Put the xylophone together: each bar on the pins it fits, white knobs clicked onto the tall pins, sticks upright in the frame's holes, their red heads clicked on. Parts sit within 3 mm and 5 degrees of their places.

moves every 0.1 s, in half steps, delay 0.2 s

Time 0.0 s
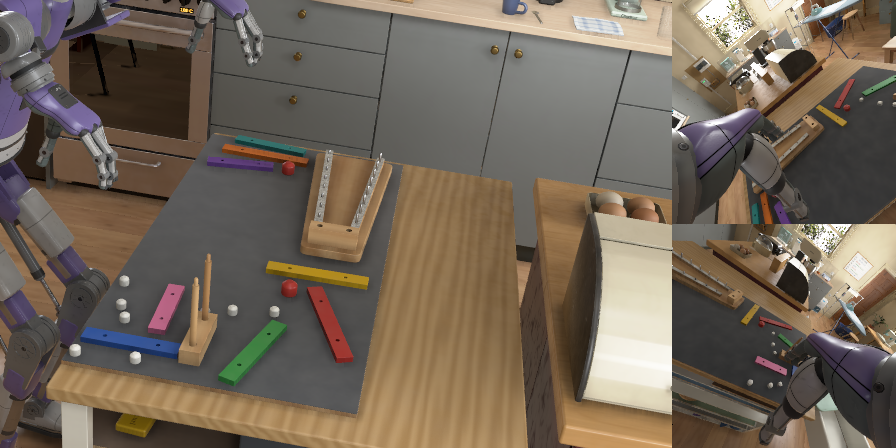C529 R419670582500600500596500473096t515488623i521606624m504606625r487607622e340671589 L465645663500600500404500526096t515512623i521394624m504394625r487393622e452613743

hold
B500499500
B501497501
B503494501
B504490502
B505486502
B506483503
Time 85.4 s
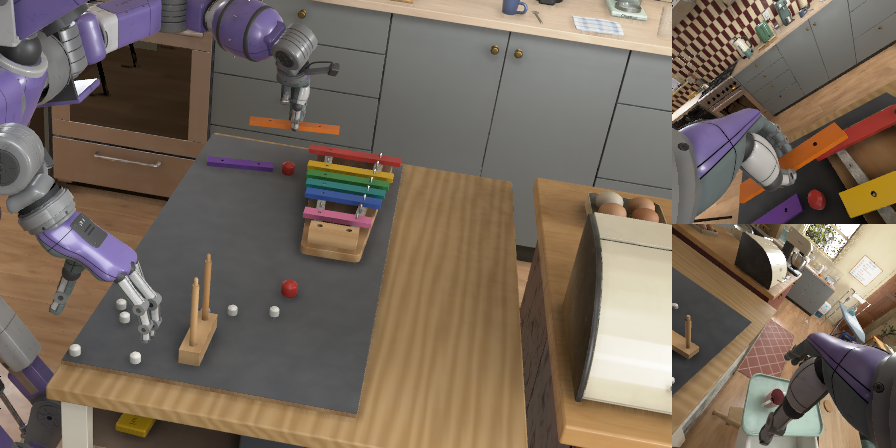C529 R450669487500600500599500486096t515488623i521606624m504606625r487607622e371670483 L509697714499600500495500400023t515473624i524434625m507434625r490458557e438642716

L594516476500510498500e566502434
L584514478500510498500e560508434
L562516482e544510446
L530520492
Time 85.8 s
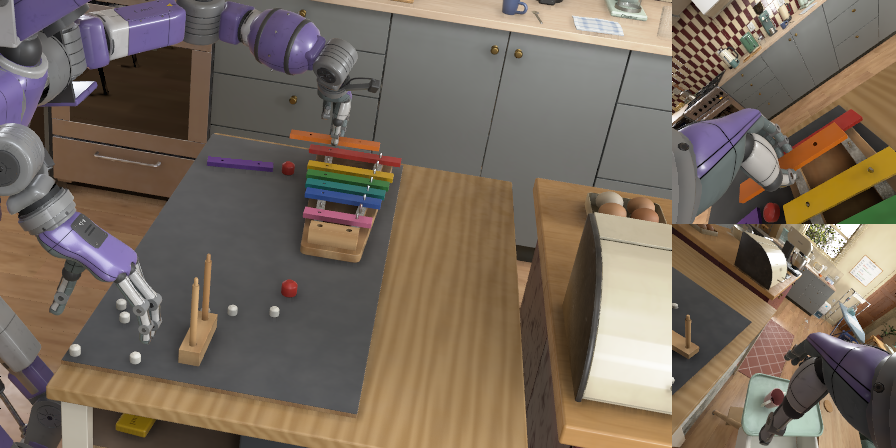C529 R450670487500600500599500486096t515488623i521606624m504606625r487607622e371671483 L530700708499600500487499401023t515473624i524434625m507434625r490458557e454643701

L506518500
hold
hold
hold
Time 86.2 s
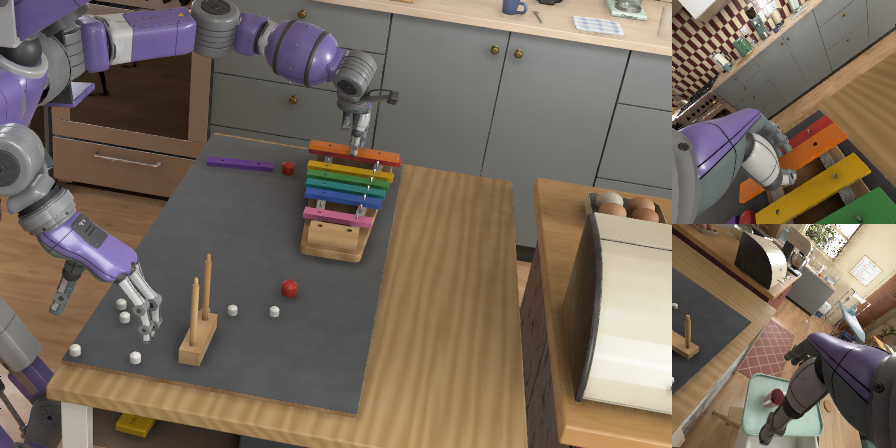C529 R450669487500600500599500486096t515488623i521606624m504606625r487607622e371670483 L534703707500600500486500401023t515473624i524434625m507434625r490458557e457644698

L500502502
L500504502500498500500
L500506502
L500508500500498500500
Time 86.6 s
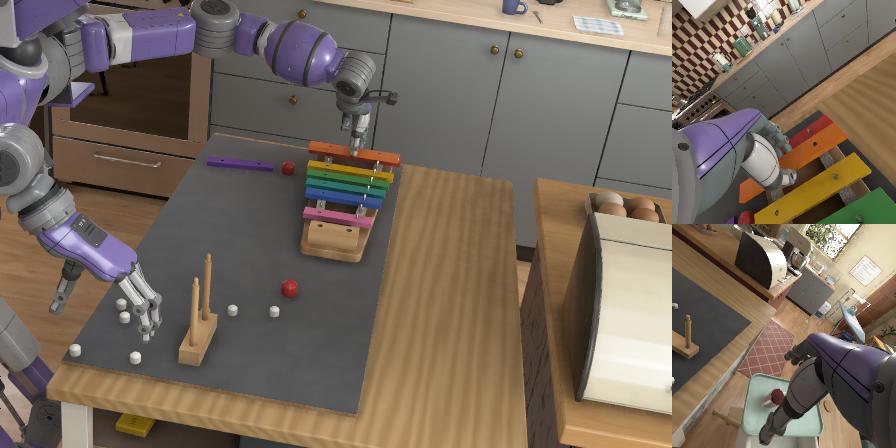C529 R450670487500600500599500486096t515488623i521606624m504606625r487607622e371670483 L534703707500600500487500401023t515473624i524434625m507434625r490458557e457644698

L500514500
L500520500
L500524500
L502522500
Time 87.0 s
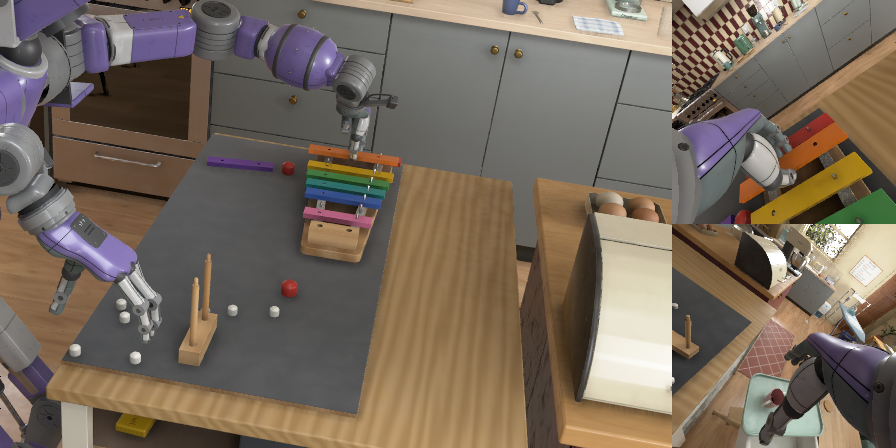C529 R450670487500600500599500486096t515488623i521606624m504606625r487607622e371671483 L534707707500600500488500401023t515473624i524434625m507434625r490458557e457646697

L500514500
hold
hold
L500502500
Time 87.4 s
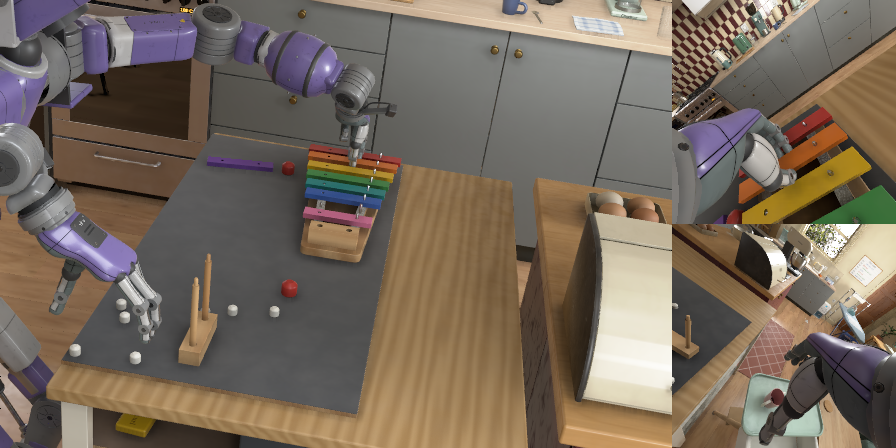C529 R450670487500600500599500486096t515488623i521606624m504606625r487607622e371670483 L534709707500600500488500401023t515473624i524435625m507435625r490458557e457647697

Lt501495499i499502500
Lt500498500i500501500m500501500
Lt500501500i500499500m500499500
Lt500501500m500498500
Lt500501500i500498500m500497500
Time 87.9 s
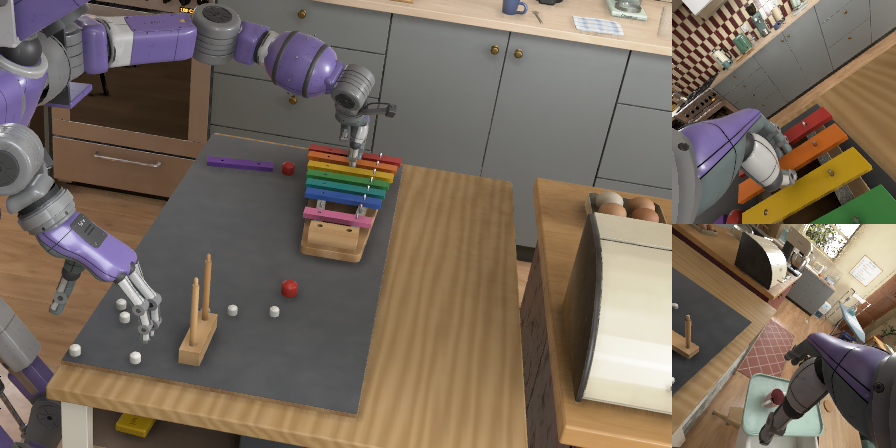C529 R450670487500600500599500486096t515488623i521606624m504606625r487607622e371671483 L534709707500600500488500401025t515474624i524434625m507435625r490458557e457647697

hold
Lt500502500
hold
L500498502m500497501
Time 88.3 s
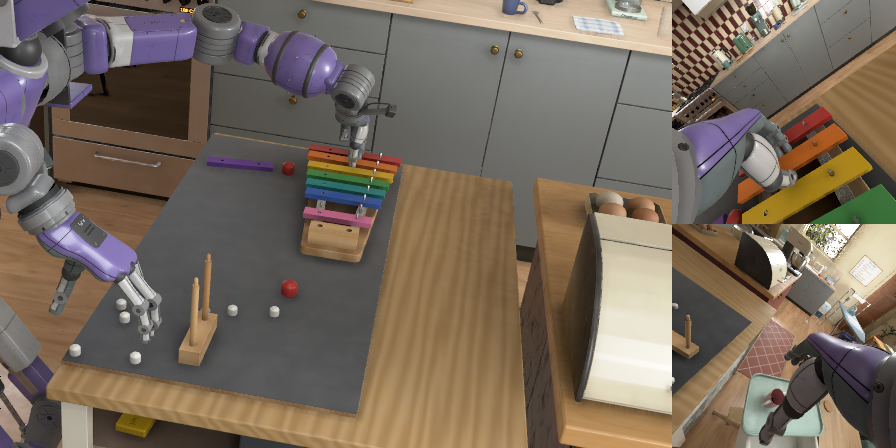C529 R450670487500600500599500486096t515488623i521606624m504606625r487607622e371671483 L534709707500600500488500401026t515474624i524432625m507434625r490458557e457647697

L492482502
L476466500500498500500t500504500i500498500m500494501
L446470502500496500500i500496500m500495500r500501503
L416482502500494500500m500497500r500501505e442484566
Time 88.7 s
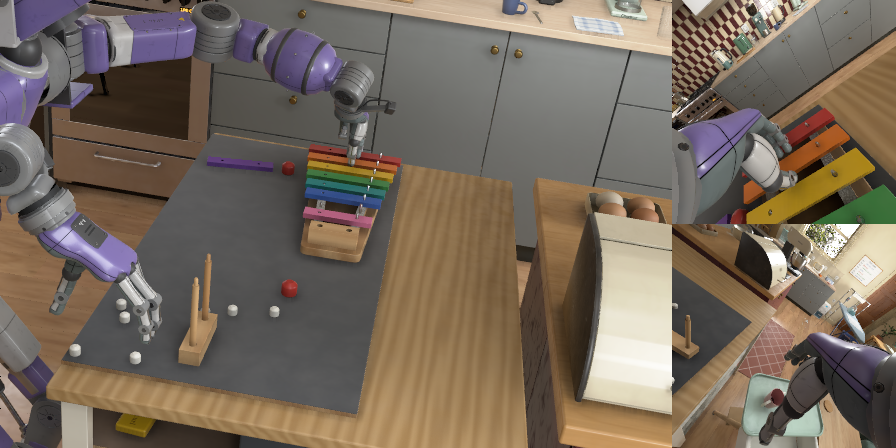C529 R450670487500600500599500486096t515488623i521606624m504606625r487607622e371670483 L530705707500600500489500401032t515477624i524431625m507429625r490458558e455646700

L402496504500494500500r500501506e434492568
L400504504500492500500r500501505e434498560
L398508504500492502500
L400508502498492502500r500500502
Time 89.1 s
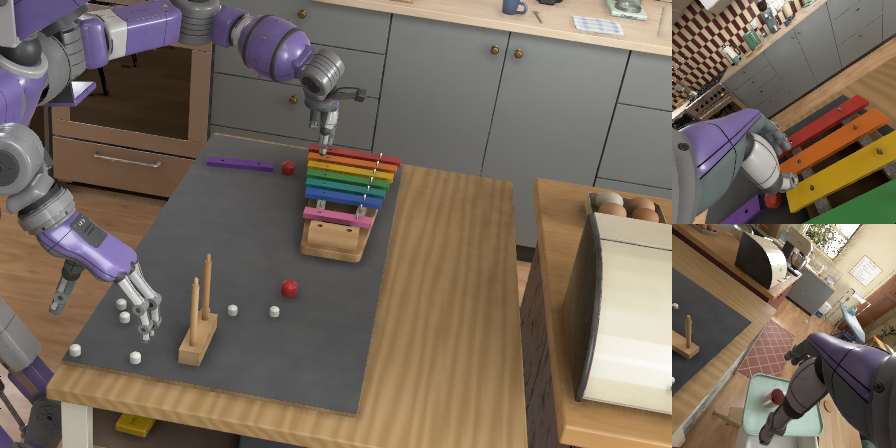C529 R450669487500600500599500486096t515488623i521606624m504606625r487607622e371670483 L509704708501600501494501400036t515478624i524428625m507427625r490460565e442644714

L400508504498492502500
L398508504500492502500
L400514504500492502500
L408520504500494502500
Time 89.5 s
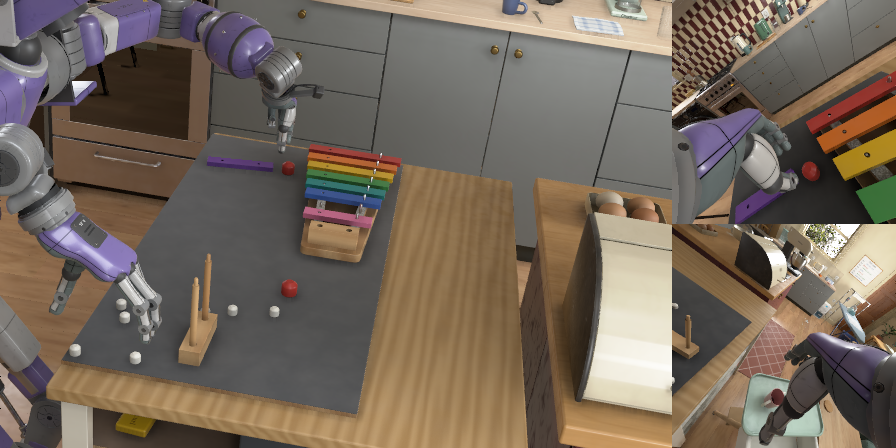C529 R450670487500600500599500486096t515488623i521606624m504606625r487607622e371670483 L490705709501600501499501400036t515478624i524428625m507427625r490460566e427646723

L434528502498496502500
L460532500
L484522500500498502500
hold
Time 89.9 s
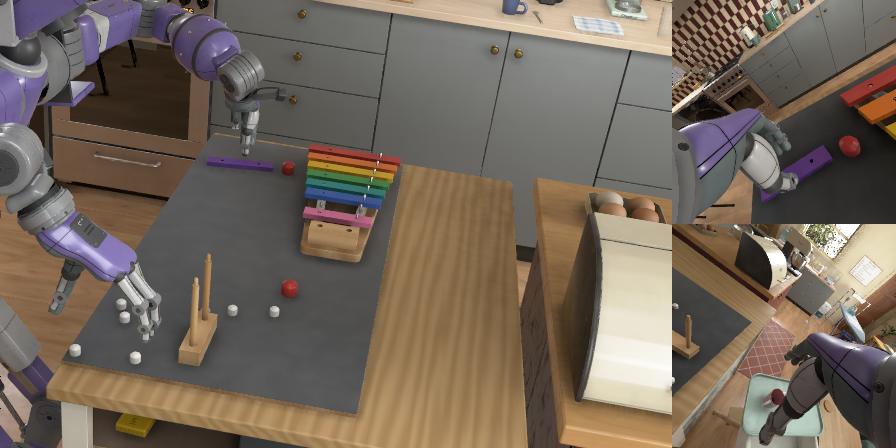C529 R450670487500600500599500486096t515488623i521606624m504606625r487607622e371670483 L475711709500600500502500400036t515478624i524428625m507427625r490460566e416649728

L500502500
hold
L500502500
L500514500
L500526498t500498500i500503500m500503500
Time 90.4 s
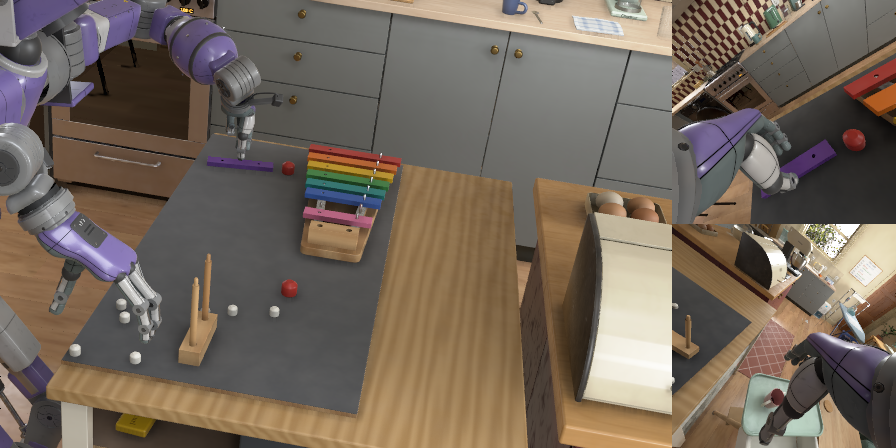C529 R450670487500600500599500486096t515488623i521606624m504606625r487607622e371670483 L474712709500600500502500400036t515478624i524428625m507427625r490460566e416649728

L500528498t500496500i500505500m500505500
L500524500i500505500m500505500
L500514500t500497501i500505500m500505500
Lt500497501i500505500m500505500
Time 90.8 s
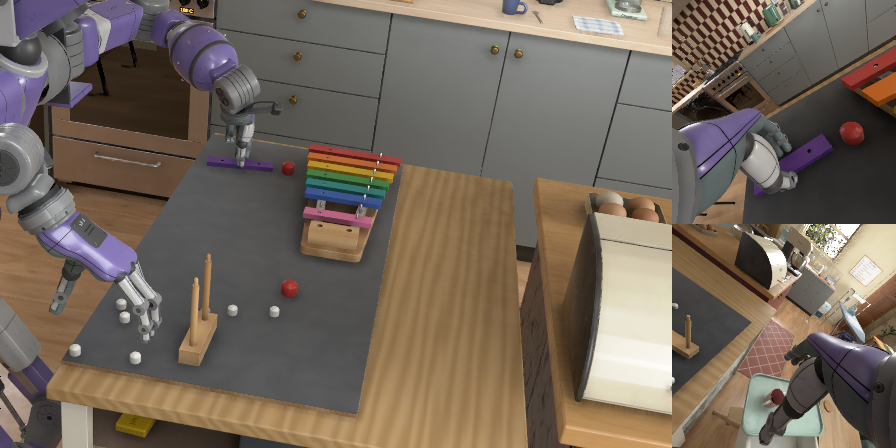C529 R450670487500600500599500486096t515488623i521606624m504606625r487607622e371670483 L474718709500600500502500400028t515475624i524433625m507432625r490460566e417650727

Lt500496500i500505500m500505500
Lt500497499i499501499m500501499
Lt500493498i499502499m499502499r500500499
Lt501490498i499503499m499503499r500500497
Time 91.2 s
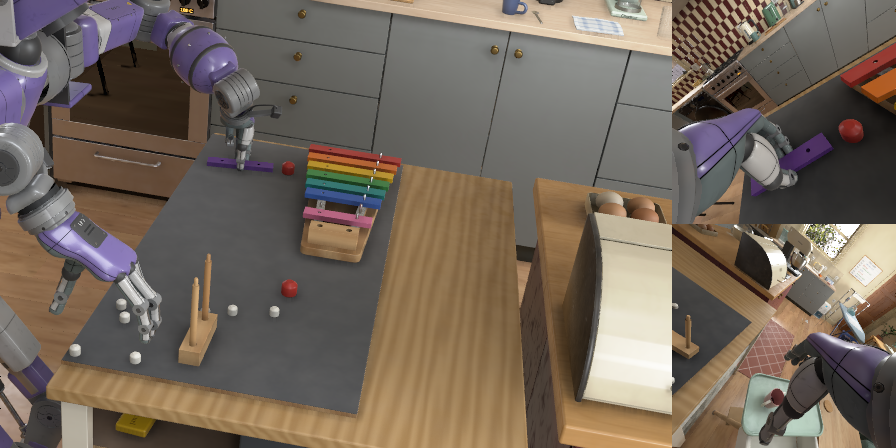C529 R450670487500600500599500486096t515488623i521606624m504606625r487607622e371670483 L474718709500600500502500400024t515475625i524436626m507436626r490460566e418650727

L500496500t501492498
L500474500i500504499m500504498r500500497
L504450496t500493498r500500497
L526442474500502500500i499505499r500500497
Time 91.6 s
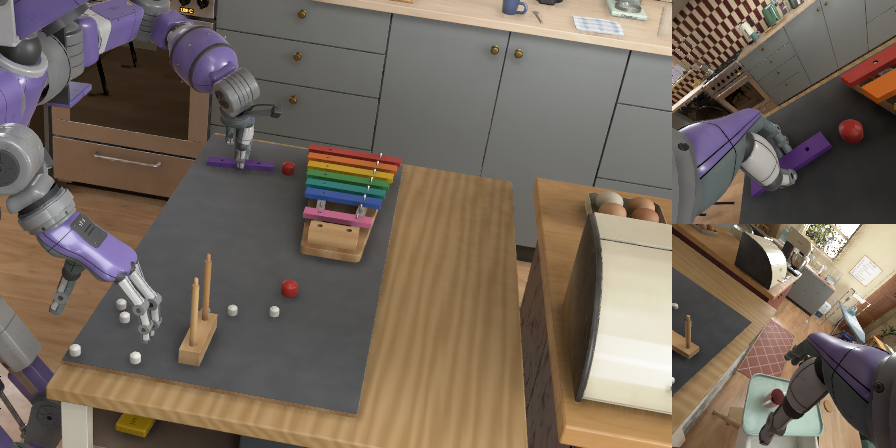C529 R450670487500600500599500486096t515488623i521606624m504606625r487607622e371670483 L474716709500600500502500400023t515473624i524435626m506435626r490459563e417650727

L550450450e564478476
L568466432500504500500i499504499m500503499r500499498e586472462
L574480428500506500500e590474452
L574488426500506500500
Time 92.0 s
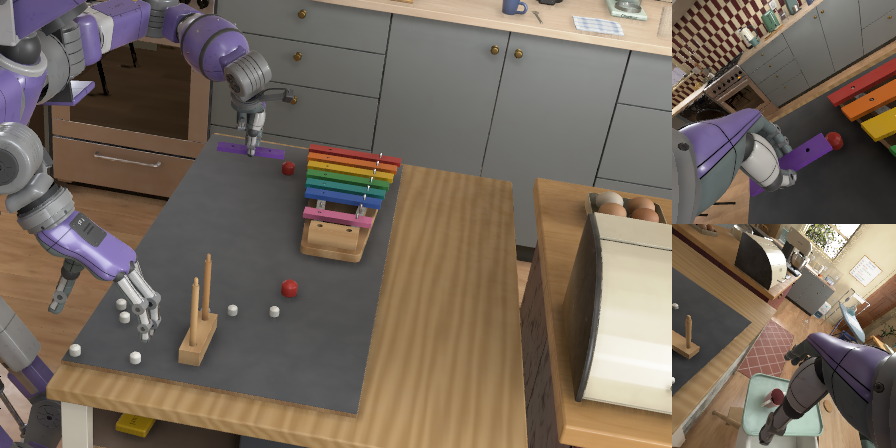C529 R450670487500600500599500486096t515488623i521606624m504606625r487607622e371670483 L486705697500600500500500400023t515474624i523436625m506435625r490459559e428646722

L574488424500506500500r500499498
L574488424500506500500
L576488424500506500500
L574490424500506500500e564482424
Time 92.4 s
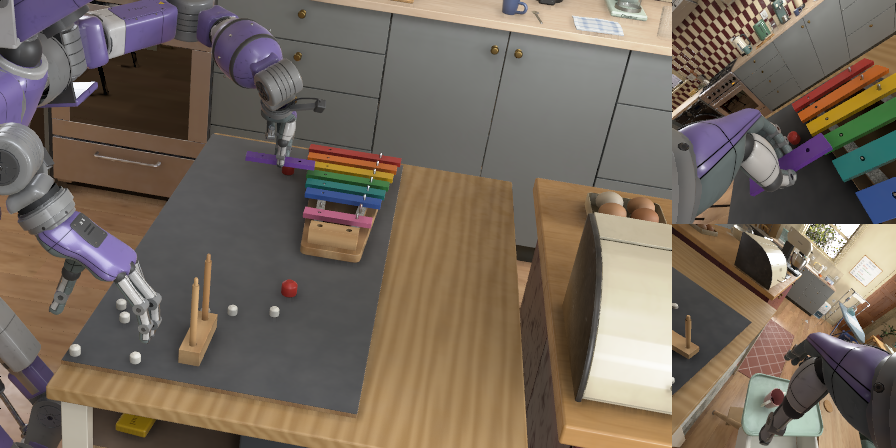C529 R450669487500600500599500486096t515488623i521606624m504606625r487607622e371671483 L500703683500600500496500400023t515474624i523436625m506435625r490458557e447642709

L574488424500508498500e558474418
L576486424500508498500e554480412
L570490428500506498500e546498416
L562500436500504498500e538506420
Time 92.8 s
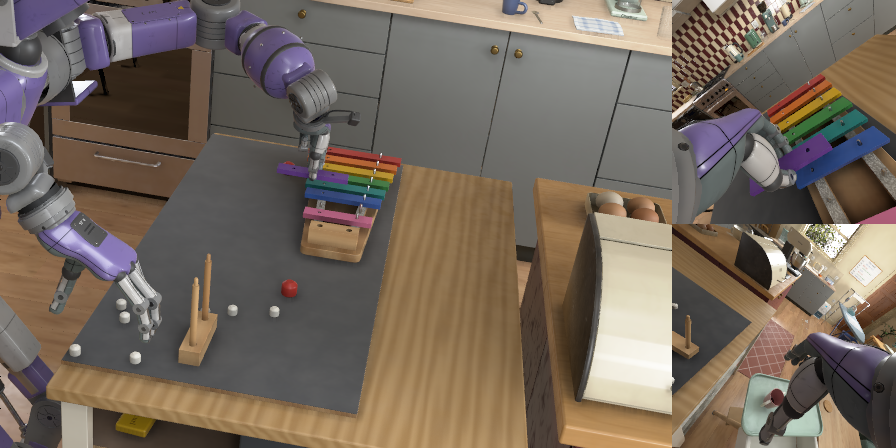C529 R450670487500600500599500486096t515488623i521606624m504606625r487607622e371670483 L516700667499600500491500400023t515474624i523436625m506435625r490458557e460638691

L548510452500504498500e528508434
L528516474
L508522492
hold
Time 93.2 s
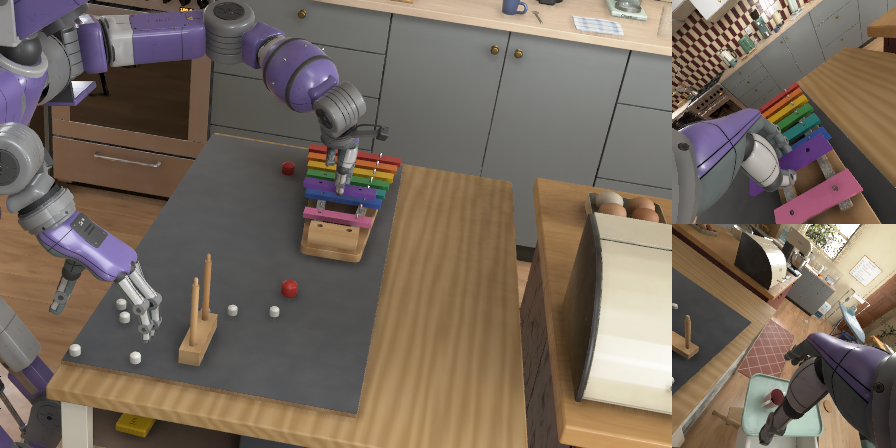C529 R450670487500600500599500486096t515488623i521606624m504606625r487607622e371670483 L527702656500600501488501401023t515474624i523436625m506435625r490458557e467640677

L500502502
hold
hold
L500502498
L502504498
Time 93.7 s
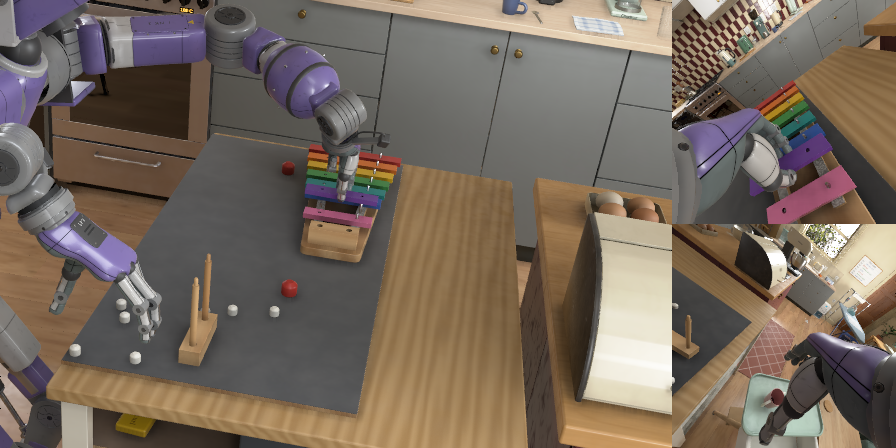C529 R450670487500600500599500486096t515488623i521606624m504606625r487607622e371670483 L527703656500600500488501401023t515474624i523436625m506435625r490458557e467641677

L502504498
L500506500
L500514500
L500520502
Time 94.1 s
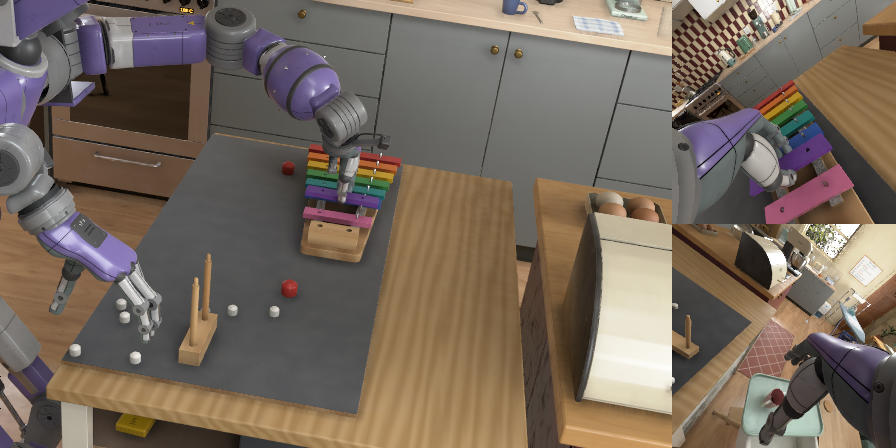C529 R450670487500600500599500486096t515488623i521606624m504606625r487607622e371670483 L527704655500600500488501401023t515474624i523436625m506435625r490458557e467642676

L500524500
L500524500
hold
L500504500
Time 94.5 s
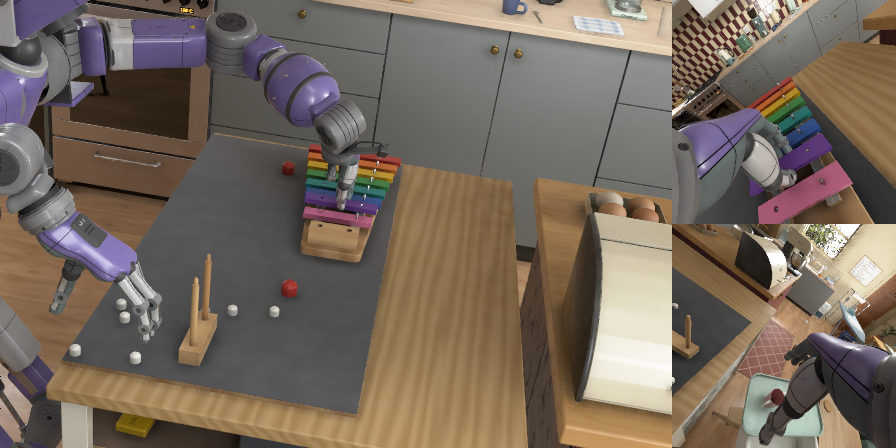C529 R450670487500600500599500486096t515488623i521606624m504606625r487607622e371670483 L527709655500600501488501401023t515474624i523436625m506435625r490458557e467644676

hold
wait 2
Lt500494499i500503499m500502500
Lt500498500i500501500m500501500
Lt500501500i500499500m500499500
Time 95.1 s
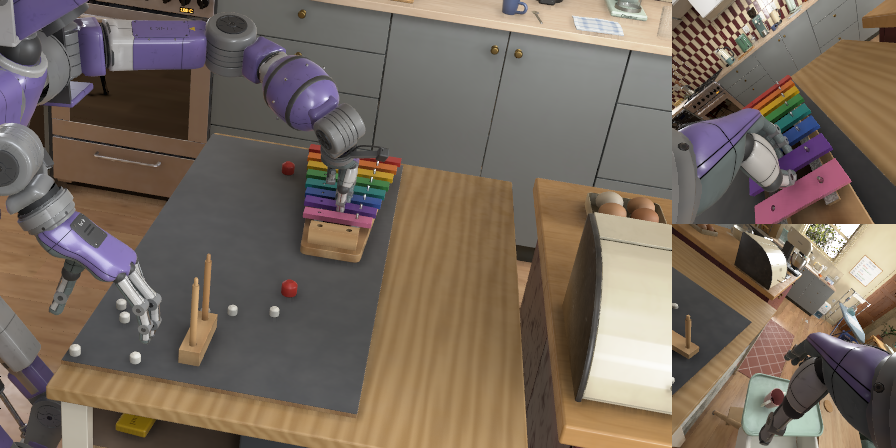C529 R450670487500600500599500486096t515488623i521606624m504606625r487607622e371670483 L527709655500600501488501401023t515474624i523436625m506436625r490458557e467645676

Lt500501500i500499500m500498500
Lt500502500i500498500m500497500
Li500498500
hold
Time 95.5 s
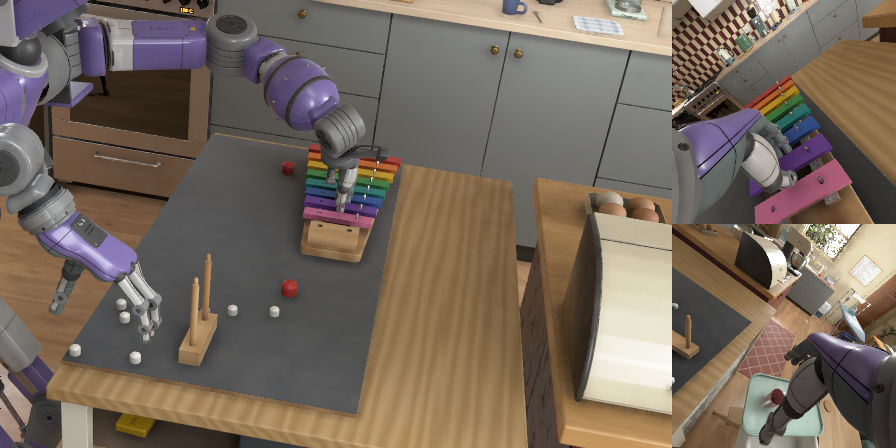C529 R450670487500600500599500486096t515488623i521606624m504606625r487607622e371670483 L527709655500600501488501401026t515475624i524434625m506435624r490458557e467645676

Lt500503500m500497501
Lm500496501
hold
L500496500t500504500m500495501
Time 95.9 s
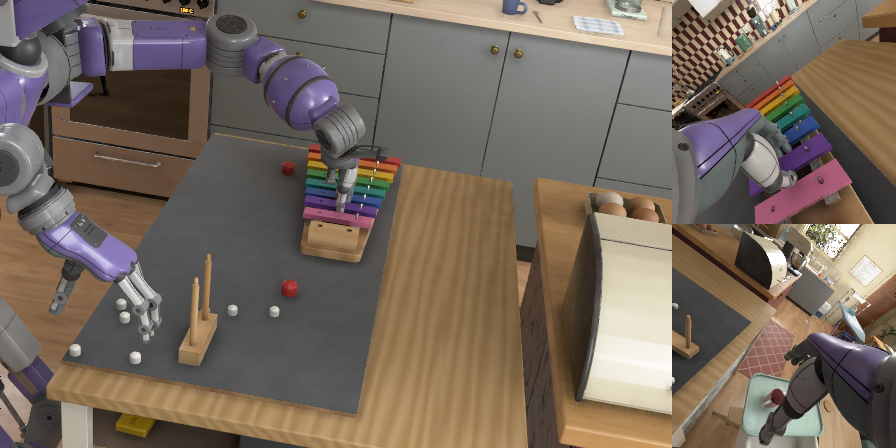C529 R450670487500600500599500486096t515488623i521606624m504606625r487607622e371670483 L527709655500600501488501401026t515475624i524433625m506435624r490458557e467645676

L496474494
L490450484500506500500t500501500m500497501r500502509
L472452454500518500500t501494500i500503500m500503500r500502508
L454470424500528502500t501491499i500504499m500505499r500500503e498474496
